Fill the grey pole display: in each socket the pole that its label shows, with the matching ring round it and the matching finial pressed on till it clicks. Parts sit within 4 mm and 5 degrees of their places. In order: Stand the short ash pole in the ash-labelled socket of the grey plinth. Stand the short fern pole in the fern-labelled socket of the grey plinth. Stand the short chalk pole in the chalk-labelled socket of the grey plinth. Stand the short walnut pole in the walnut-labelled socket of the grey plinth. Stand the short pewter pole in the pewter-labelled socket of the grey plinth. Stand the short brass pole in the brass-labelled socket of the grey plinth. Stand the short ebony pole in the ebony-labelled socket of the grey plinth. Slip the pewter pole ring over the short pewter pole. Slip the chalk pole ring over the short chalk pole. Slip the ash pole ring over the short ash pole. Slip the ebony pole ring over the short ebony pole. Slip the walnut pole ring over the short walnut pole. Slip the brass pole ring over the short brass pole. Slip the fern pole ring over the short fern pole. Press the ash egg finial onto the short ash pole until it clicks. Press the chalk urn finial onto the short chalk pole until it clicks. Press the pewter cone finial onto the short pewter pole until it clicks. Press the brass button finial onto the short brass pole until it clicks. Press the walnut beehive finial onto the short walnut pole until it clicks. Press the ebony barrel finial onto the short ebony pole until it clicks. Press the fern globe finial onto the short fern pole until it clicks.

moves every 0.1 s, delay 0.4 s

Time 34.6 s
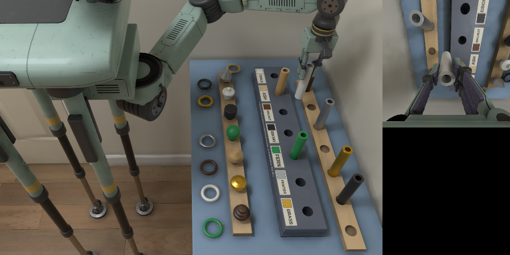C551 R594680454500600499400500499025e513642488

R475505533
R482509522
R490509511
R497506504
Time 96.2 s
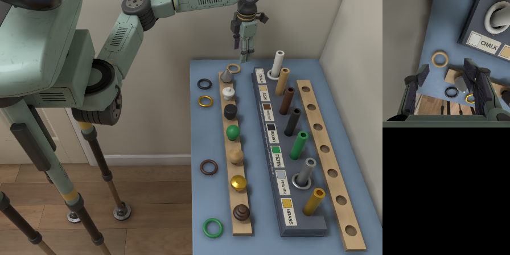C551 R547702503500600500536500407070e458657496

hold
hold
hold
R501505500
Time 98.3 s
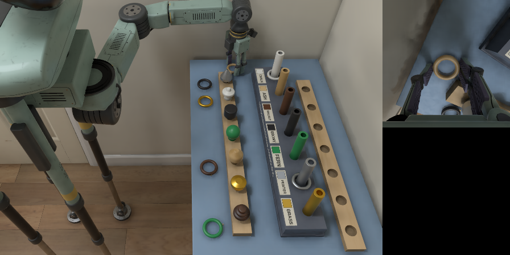C551 R545721506500600500551500414055e455666498

R500483499
R502469497
R505459493500501500500
R510454488500505500500
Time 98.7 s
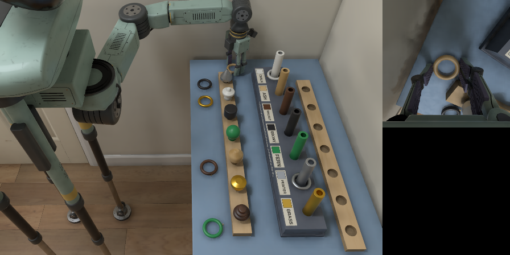C551 R545721506500600500551500414054e455666498

R515455483500510500500
R519460478500512501500
R523462472500512501500
R526468467500512500500
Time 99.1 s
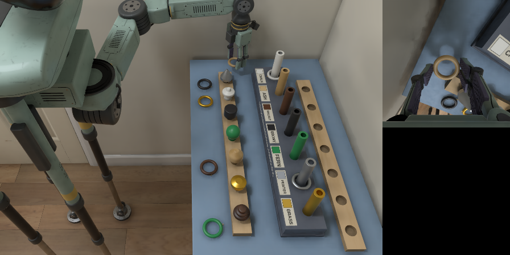C551 R545710504500600500551500414054e456660497

R530472464500512499500
R531477462500512500500
R532481461500512500500
R532483461500512500500
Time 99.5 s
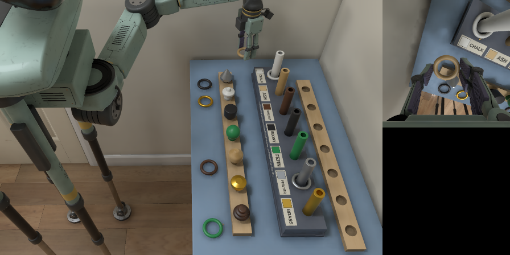C551 R553693495500600500537500407054e465651493

R533485460500512499500
R530492463500512499500
R526498468501511500500
R518505479501507500500
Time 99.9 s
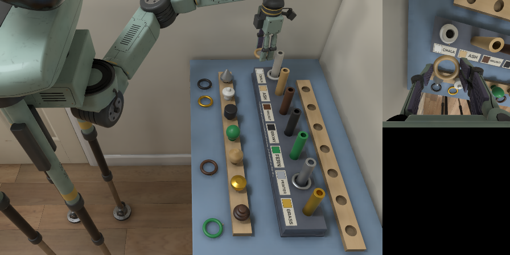C551 R565683480500600500520500402054e478646485

R510508488
R502507497
hold
hold
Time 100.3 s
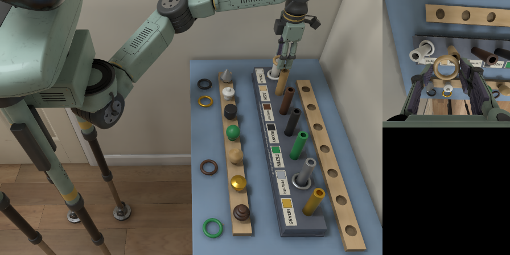C551 R577679465499600500503500400054e492644475

hold
R501505500
R502513500
R501526500
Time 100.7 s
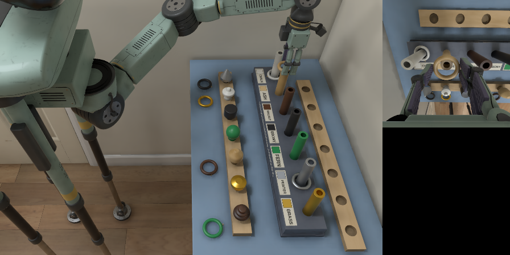C551 R580681462500600500501500400054e494645474

R500536500
R500543500e497524510
R500544500e498526509
R500539500
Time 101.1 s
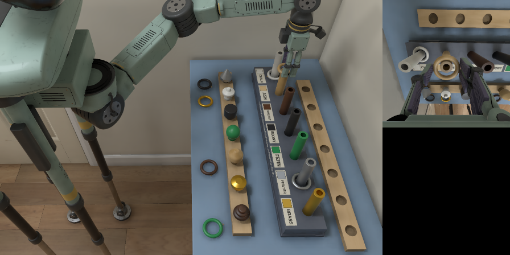C551 R580684461500600500501500400054e494646474

R500530500
R500521500
R500513500
R500505500
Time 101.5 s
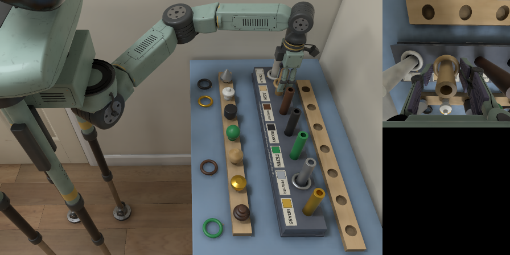C551 R580702461500600500501500400054e493655478

hold
R500500500
hold
R500500500500501500515
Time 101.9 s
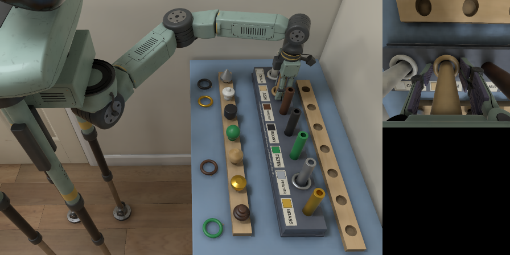C551 R580710461500600500501500400054e493660480

hold
hold
hold
hold
hold
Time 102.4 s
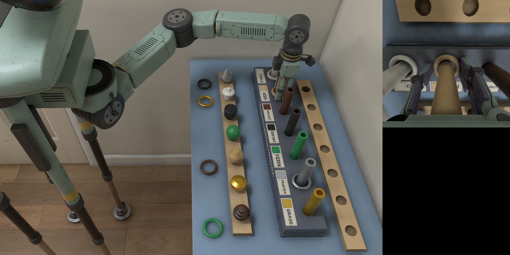C551 R580710461500600500500500400058e493660480

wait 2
R498492500
R494484502
R482476506
R470474510
R457477515
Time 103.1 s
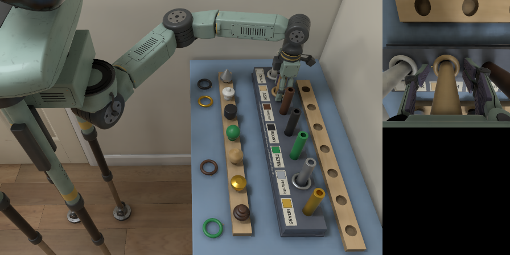C551 R580710461500600500500500400070e493660480

R450484517499500500500
R447492518e448491523
R446496518e447485518
R445498518
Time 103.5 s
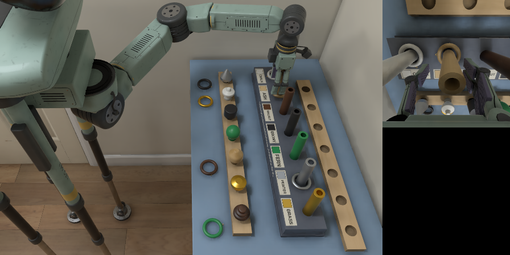C551 R574702464500600501500501400070e487655483

R445500518
R447504518
R448509518
R450517516
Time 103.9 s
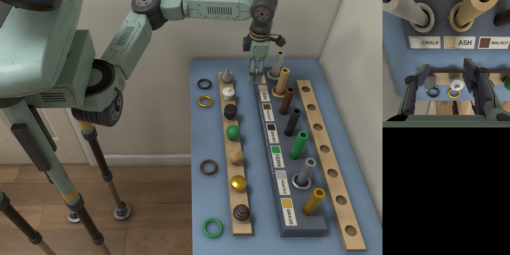C551 R552697471501600500500500400070e465651493

R456525514
R467533511
R478537507
R489531503
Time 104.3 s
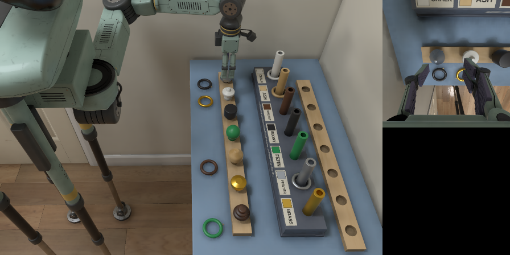C551 R530698478501600500500500400070e443652498

R495521502
R499509501
R500503500
hold
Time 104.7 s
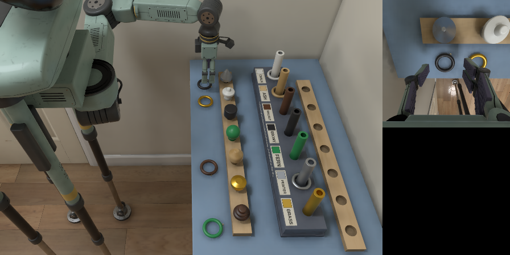C551 R516711483501600500500500400070e427659499

hold
R499505501
R499511501
R499513501
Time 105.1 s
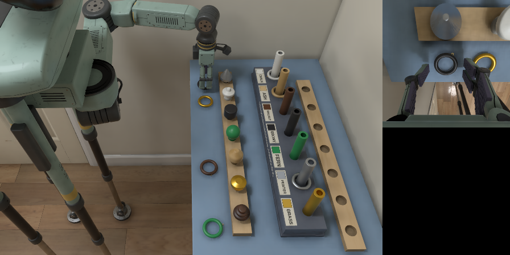C551 R515716483500600500500500400070e426661499

R500510500
R500506500
hold
hold
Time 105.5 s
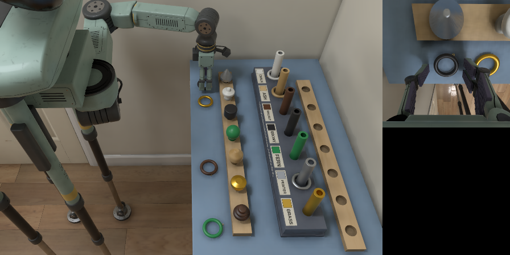C551 R515719484500600500500500400070e426662499

R500499500500499500475
hold
R500500500500500500500
hold
hold
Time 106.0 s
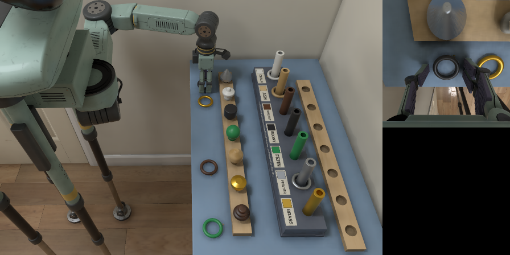C551 R515721484500600500500500400070e426664499

hold
hold
hold
hold
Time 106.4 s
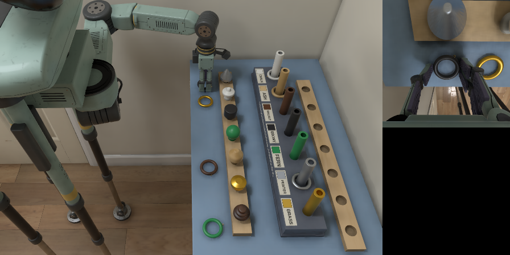C551 R515721484500600500501500400055e426664499

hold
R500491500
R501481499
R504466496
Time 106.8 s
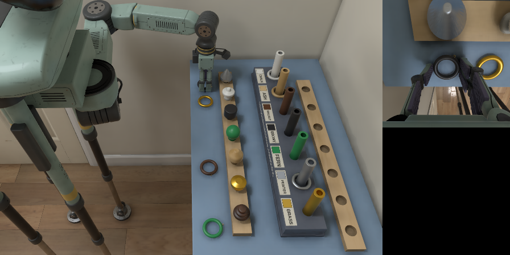C551 R515721484500600500501500400054e426664499

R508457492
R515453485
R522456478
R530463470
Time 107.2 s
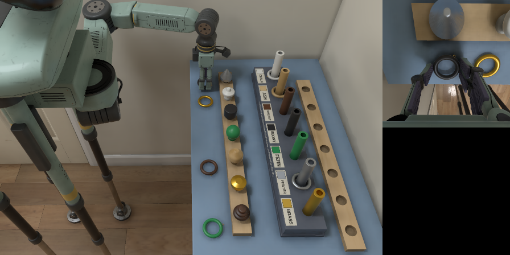C551 R515718484500600500501500400055e426662499

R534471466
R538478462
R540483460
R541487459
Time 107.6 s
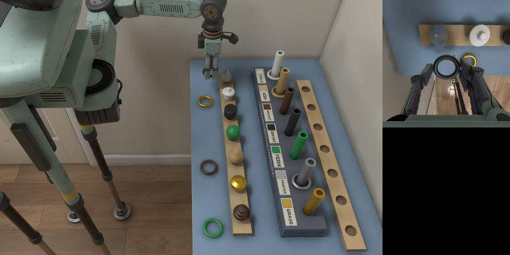C551 R521699478500600500501500400055e433652498

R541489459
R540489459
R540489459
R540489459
